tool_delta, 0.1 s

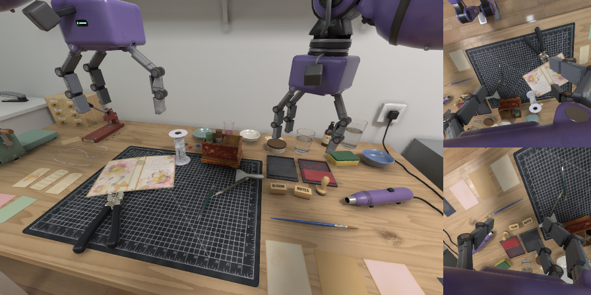R 186 190 362, 0 100 -1, -67 1 74, 98. L -180 118 339, 0 100 0, -98 0 21, 128. Camera 435, 0 51 86, 100 0 0

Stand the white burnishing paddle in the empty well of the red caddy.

R485534517499500553487 L500500500500500500500
